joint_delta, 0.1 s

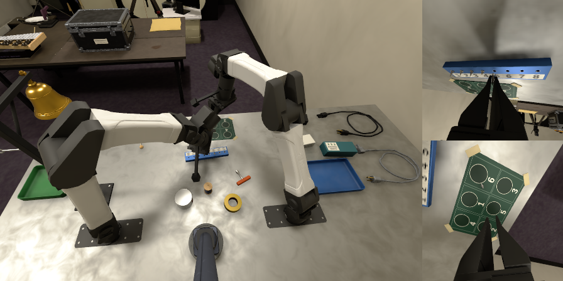R joints 24 40 59 73 87 78, 463 -63 887, 10 10 -99, 80 59 14, 12. L joints 55 14 112 25 105 31, 312 -16 836, 48 -24 -84, 36 93 -6, 6. Camera -86 -7 1437, 60 -6 -80, -9 -100 0

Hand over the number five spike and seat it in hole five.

L500512500500501503498
